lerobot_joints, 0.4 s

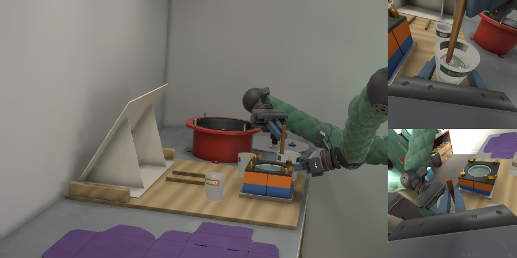R joints 36 72 -15 103 -34 92 -66, 623 -460 153, -18 91 -36, 98 19 0, 11. L joints 117 -15 -112 106 31 -72 -60, 601 -449 51, 82 -47 -32, -50 -87 0, 68. Torso joints 458. Base. Camera 1299 1448 576, -20 -96 -21, -98 19 7
{"right_j1.pos": 35.7, "right_j2.pos": 71.8, "right_j3.pos": -15.4, "right_j4.pos": 102.6, "right_j5.pos": -33.6, "right_j6.pos": 92.3, "right_j7.pos": -65.8, "right_grip.pos": 10, "left_j1.pos": 116.6, "left_j2.pos": -15.1, "left_j3.pos": -111.9, "left_j4.pos": 106.0, "left_j5.pos": 30.9, "left_j6.pos": -72.0, "left_j7.pos": -60.4, "left_grip.pos": 61, "t1.pos": 457.8, "forward.pos": 0.0, "left.pos": 0.0, "turn_left.pos": 0.0}

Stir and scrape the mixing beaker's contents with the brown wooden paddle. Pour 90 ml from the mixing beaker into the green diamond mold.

{"right_j1.pos": 24.5, "right_j2.pos": 80.8, "right_j3.pos": -9.5, "right_j4.pos": 104.2, "right_j5.pos": -27.3, "right_j6.pos": 91.2, "right_j7.pos": -73.2, "right_grip.pos": 0, "left_j1.pos": 116.7, "left_j2.pos": -15.0, "left_j3.pos": -111.8, "left_j4.pos": 106.2, "left_j5.pos": 30.9, "left_j6.pos": -72.0, "left_j7.pos": -60.4, "left_grip.pos": 58, "t1.pos": 457.4, "forward.pos": -0.1, "left.pos": 0.1, "turn_left.pos": 0.1}
